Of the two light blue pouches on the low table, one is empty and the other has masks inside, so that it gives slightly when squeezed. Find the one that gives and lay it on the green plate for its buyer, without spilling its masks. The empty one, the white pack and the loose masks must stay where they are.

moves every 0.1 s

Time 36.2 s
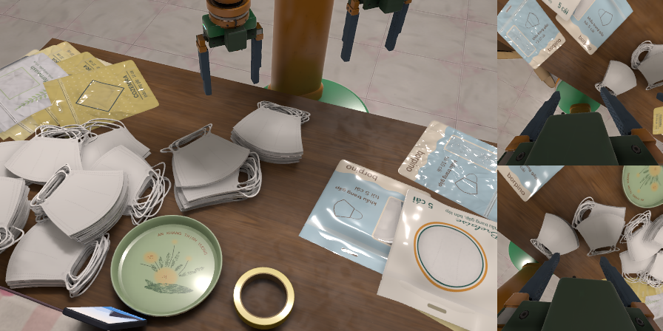C551 R491647414500600500406500466080e462563449 L554636425501600500406501465080e582580467

R501500500500500500492
R508500495500504498500
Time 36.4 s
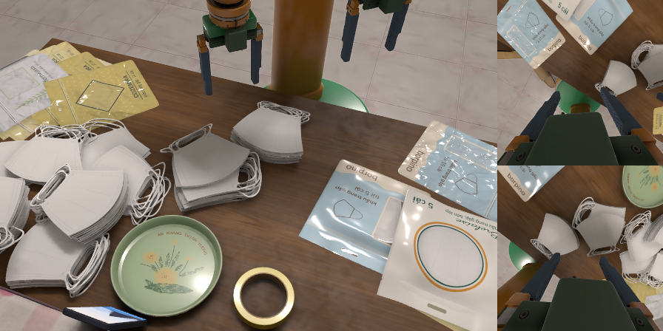C551 R491647414500600500406500466072e463563449 L554636425501600501406501465080e582580467

R519500487499511495486 L501500501
R526500482499515494500 L501500501
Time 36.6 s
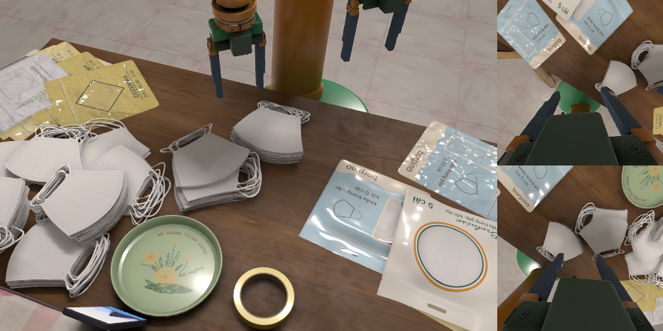C551 R496647411504600499403504476065e465565448 L554636425501600500406501465080e582580467

R529500480499515493493
R529501481499516493500
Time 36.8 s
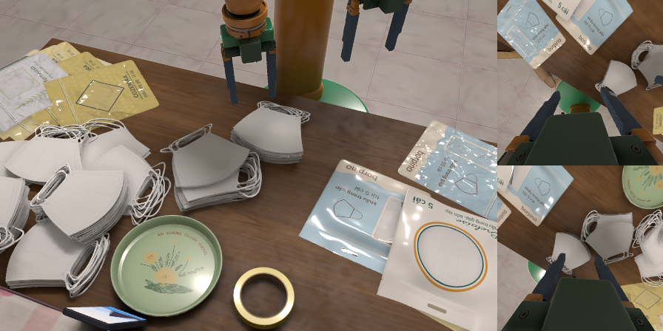C551 R502648406509600498401509487058e469569447 L554636425501600501406501465080e582580467

R529501480499516492492
R528500480499516492500
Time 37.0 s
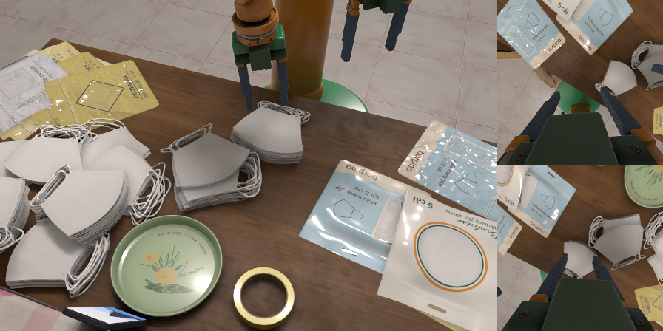C551 R509648402515599496401515500050e473572445 L554636425501600501406501465080e582580467

R528499480499516493493
R528500480499516493500
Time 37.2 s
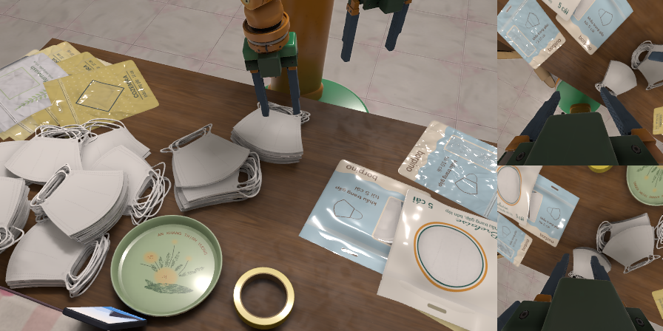C551 R515648397519598494403519512043e477575443 L554636425501600501406501465080e582580467

R528500480499515493492
R528500480498515493500
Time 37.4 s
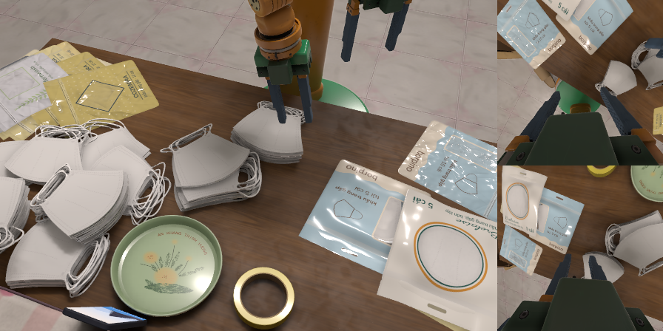C551 R521648393523597491406524523035e482577442 L554636425501600501406501465080e582580467

R528500480498516492492
R528499480499516492500
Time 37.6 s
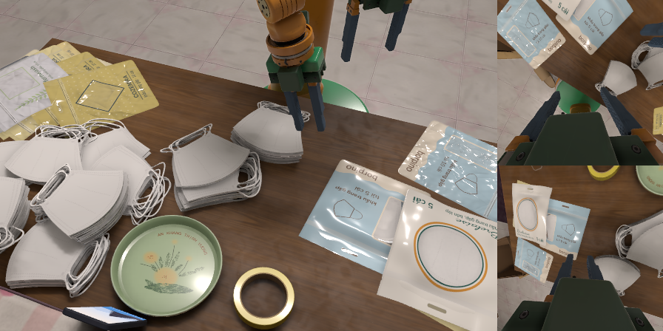C551 R527648388528595488411530534027e487578440 L554636425501600501406501465080e582580467

R527499480499516493500
R520499485499512495500
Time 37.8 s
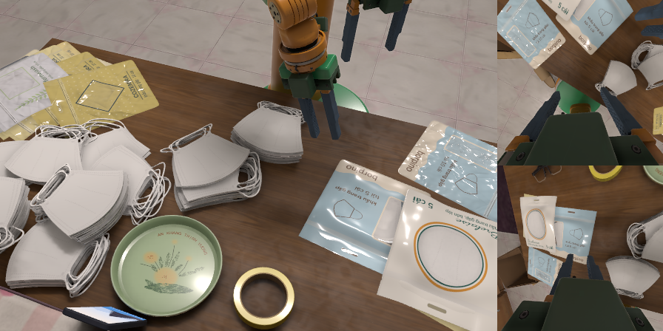C551 R533648384530594484417534544027e492580438 L554636425501600501406501465080e582580467

R509499493
hold
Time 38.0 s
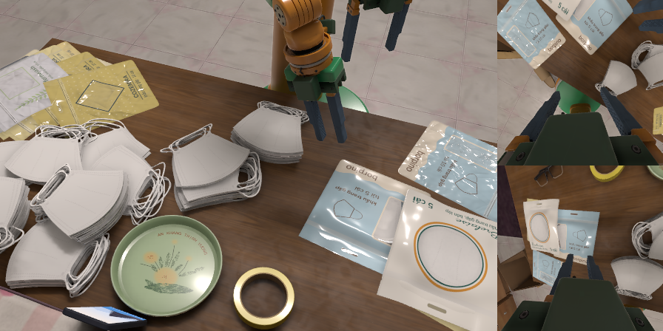C551 R534648383531594483418535545027e494580438 L554636425501600501406501465080e582580467

R500500501
R500500501499500500500
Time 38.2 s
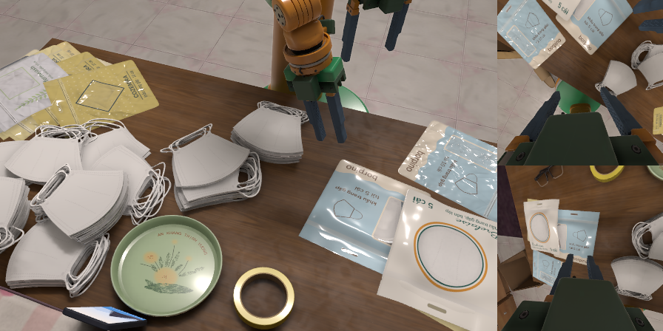C551 R534648383531594483418535545027e494580438 L554636425501600501406501465080e582580467

R500502501 L500502501
R500507501e499507500 L500507501e500507500
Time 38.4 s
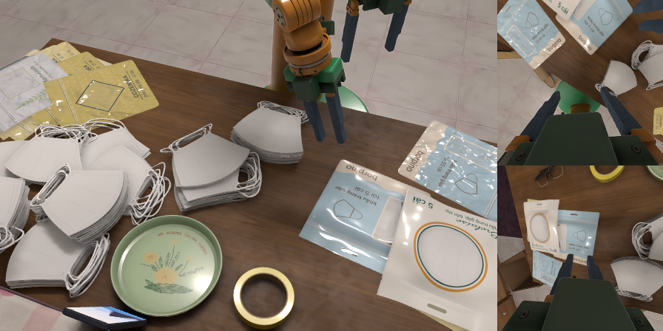C551 R534649383531593483418536545027e494580438 L554637425501600501406501465080e582580467

R500514501e499516500 L500514501e500516500
R500521501e500521500 L501521500e500521500
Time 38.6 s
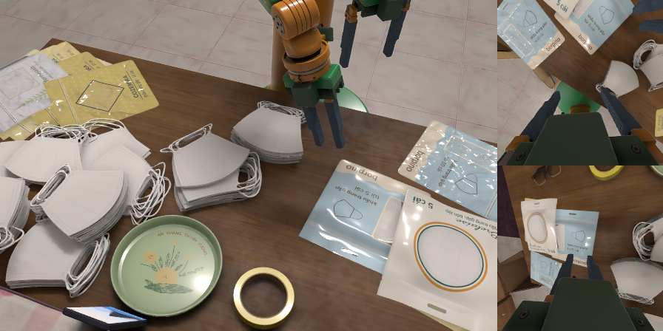C551 R534653383531593483418536545027e493583438 L554641426501600501406501465080e582583467

R500525500e502521499 L501526500e500521500
R501524500e502520499 L500525501e500520500
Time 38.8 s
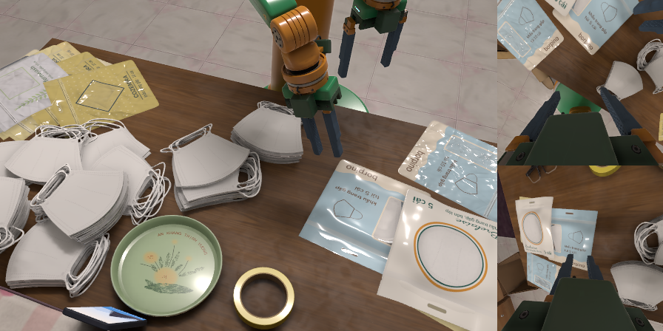C551 R534659383531593483418536545027e494588438 L554647425501600501406501465080e582588467

R501521501e501520499 L500521501e500520500
R500519501e500520500 L500519501e500520500
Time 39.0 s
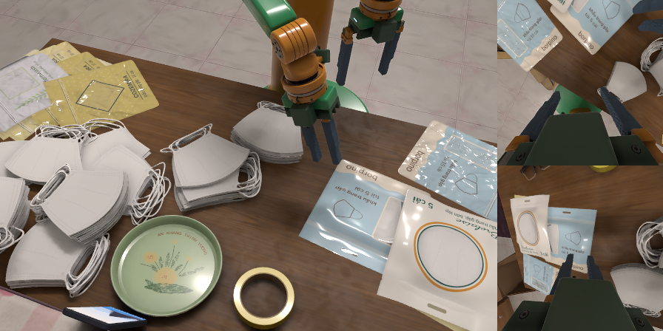C551 R534663383531593483418536545027e494592438 L554651425501600501406501465080e582592467

R500519501e500520500 L501519501e500520500
R500519500e500520500 L501519500e500520500
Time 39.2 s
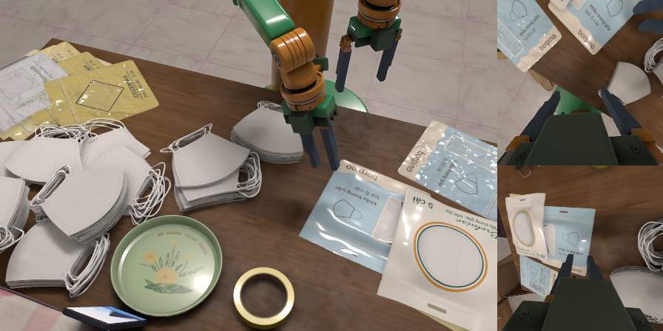C551 R534668383531593483418536545027e494597438 L554656425501600501406501465080e582596468

R500519500e500520499 L500519500e500520500
R501519501e500520500 L500519501e500520500
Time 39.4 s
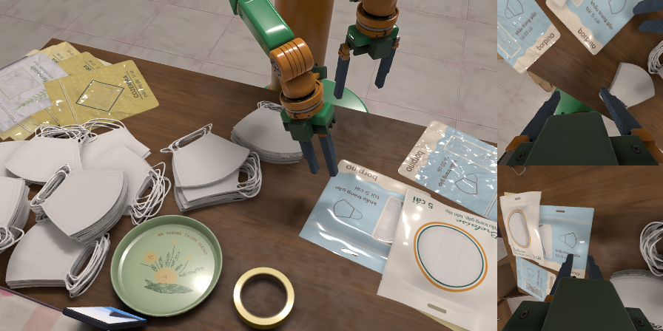C551 R534672383531593483418536545027e494601438 L554660425501600501406501465080e582601468

R501519501e500520500 L500520501e501520500
R500518501e500520500 L500519501e500520500
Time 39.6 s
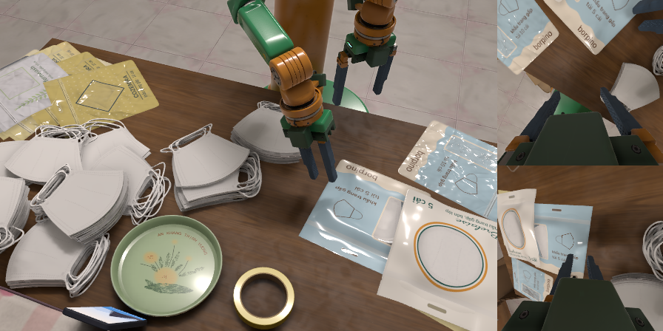C551 R534676383531593483418536545027e494605438 L554664426501600501406501465080e582605468

R500514500e498520500 L500514500e500520499
R500507500e498513500 L500507500e500513499
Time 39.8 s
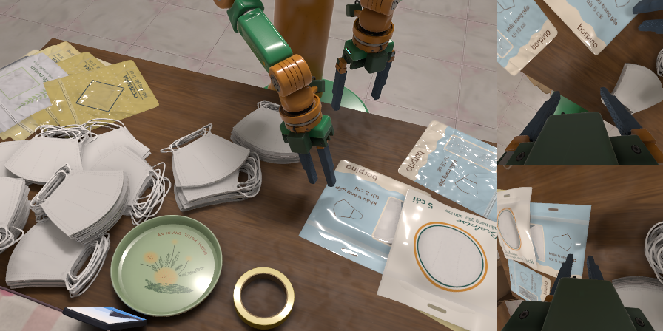C551 R534679383531593483418536545027e494610438 L554667425501600501406501465080e582610467

hold
R500500501
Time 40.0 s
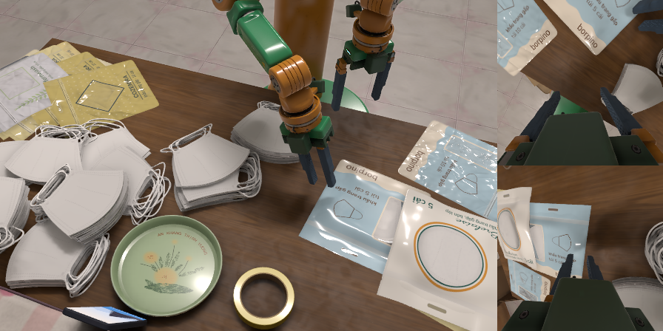C551 R534679383531593483418536545027e493611438 L554667425501600500406501465080e582611467

hold
hold
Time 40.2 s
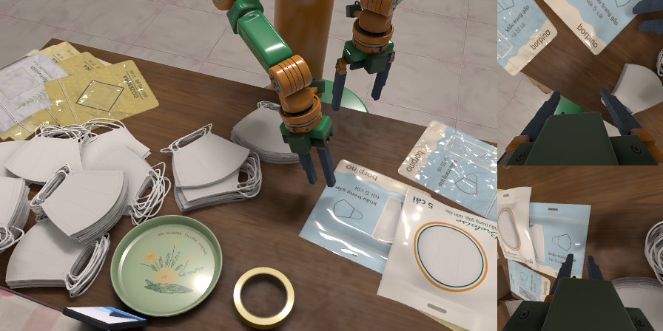C551 R534679383531593483418536545027e493611438 L554667425501600501406501465080e582611467

R503510501
R505518502
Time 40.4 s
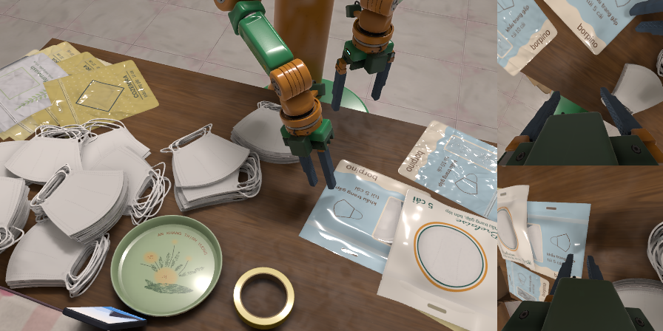C551 R535682383531593483418536545027e494611438 L554667425501600501406501465080e582611467

R505517502500501500500
R504514501
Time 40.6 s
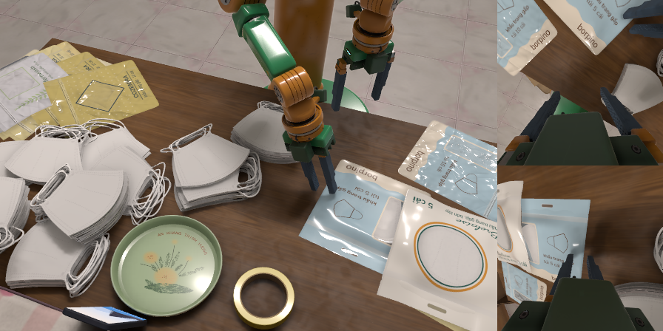C551 R536686384531593483419536546027e496611437 L554667425501600501406501465080e582611467

R503511500
R501508500
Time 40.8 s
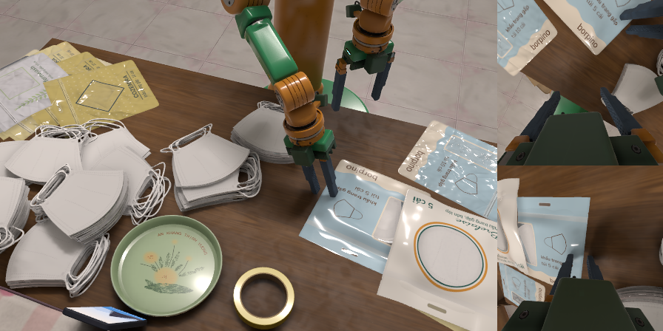C551 R536688384531593483418535546027e498611436 L554667425501600501406501465080e582611467

R500504501
hold
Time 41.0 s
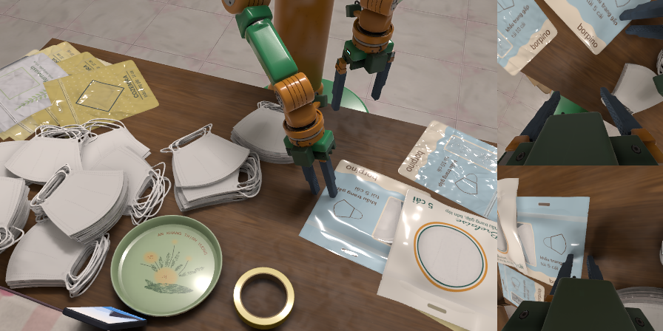C551 R536688384531593482418536546027e498611436 L554667425501600500406501465080e582611467

hold
R502502499
R505502498
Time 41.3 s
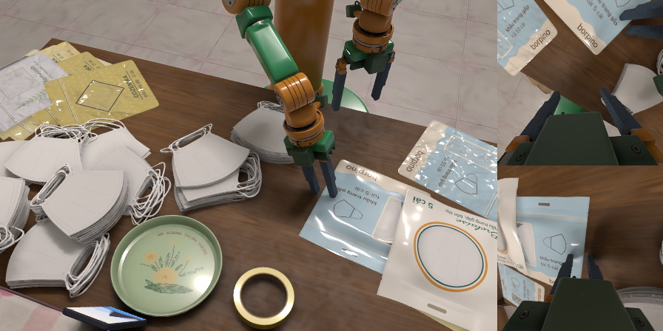C551 R536688384531594483418535546027e498611436 L554667425501600500406501465080e582611467

R506502497
R507502496499500498500
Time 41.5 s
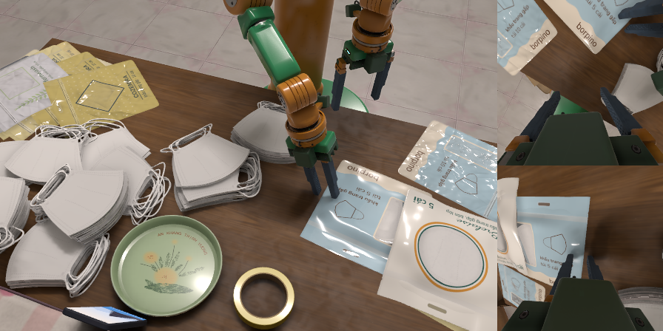C551 R537688383530594483418535546027e499611435 L554667426501600500406501465080e582611467

R506501497497500494500
R505501498494500489500
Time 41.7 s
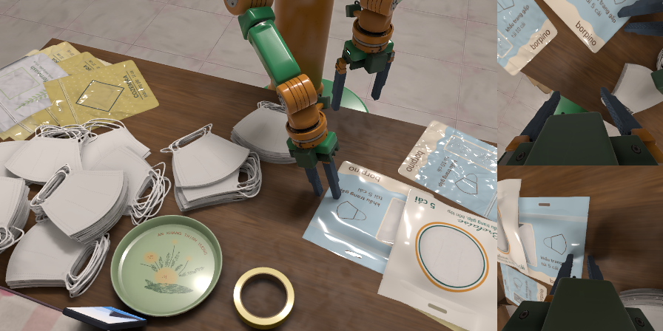C551 R538688383533593482419538546027e499611435 L554667426501600500406501465080e582611467

R504500500492500486500
R504499500492500485500
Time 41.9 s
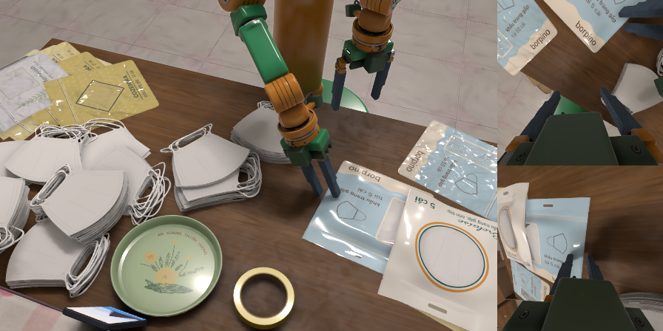C551 R537687383542588477424548543027e495611438 L554667426501600500406501465080e582611467

R505500500492500485500
R502500499493500488496
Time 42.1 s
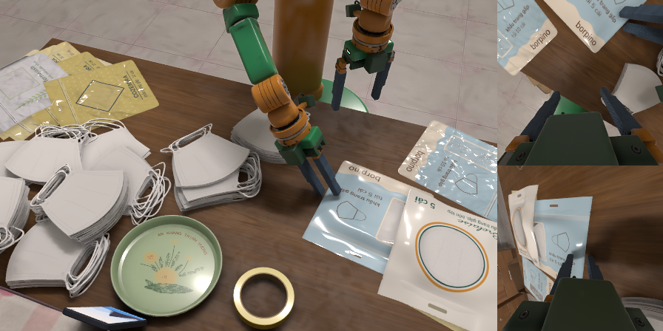C551 R538687383551581472429559540027e493611440 L554667426501600500406501465080e582611467

R502502498496500493500
R502502498498500497496
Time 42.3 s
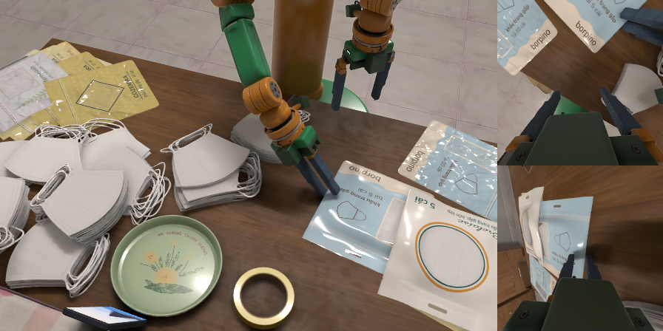C551 R538687383556577469433564538022e492611440 L554667426501600500406501465080e582611467

R502503498
R502503500500500500496
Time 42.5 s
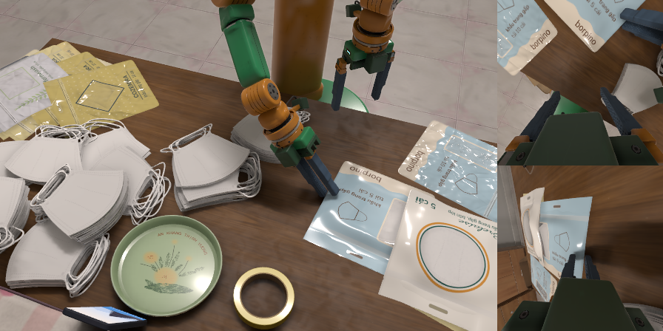C551 R538687383556576469433565537018e492611440 L554667426501600500406501465080e582611467

L501500500
R501502500500500500496
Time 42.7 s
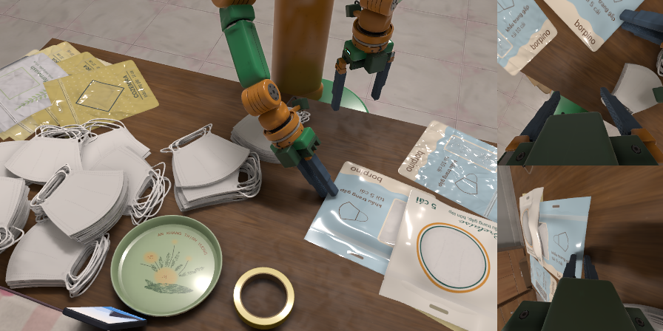C551 R538687383556577469433564538014e493611440 L554667426501600500406501465080e582611467

hold
R501501500500500500497
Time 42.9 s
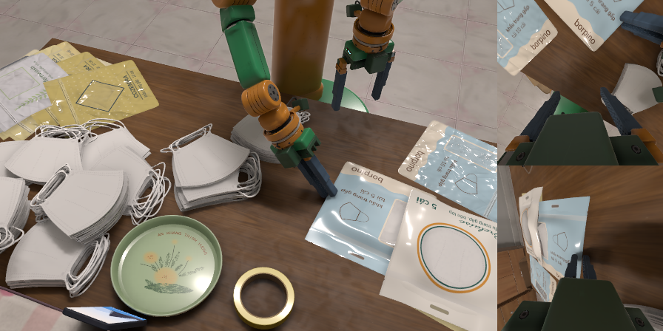C551 R538688383556577469433564538010e493611440 L554667425501600500406501465080e582611467

hold
R501499500500500500497
